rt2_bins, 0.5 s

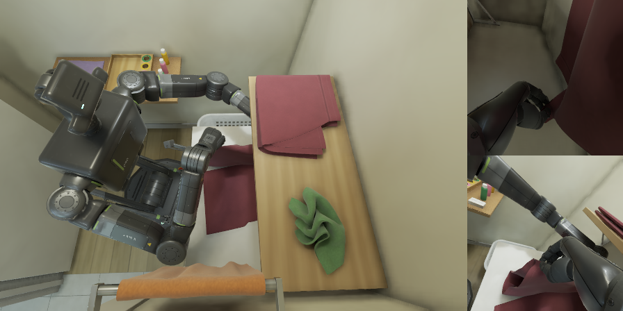R 373 112 228, -5 18 -98, 13 98 17, 0, tips 19 50 120, 22 60 126, 4 52 123, -13 51 122, -28 52 109. L 759 219 105, 58 40 -70, -57 82 0, 0, tips 17 -47 121, 23 -62 126, 4 -61 125, -12 -55 122, -28 -57 109. Base. Camera 529 -230 987, -7 38 -92, 97 23 3

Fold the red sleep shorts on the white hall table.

0 128 128 128 128 128 128 255 128 128 128 128 128 128 128 128 128 128 128 128 128 128 128 128 128 128 128 128 128 255 128 128 128 128 128 128 128 128 128 128 128 128 128 128 128 128 128 128
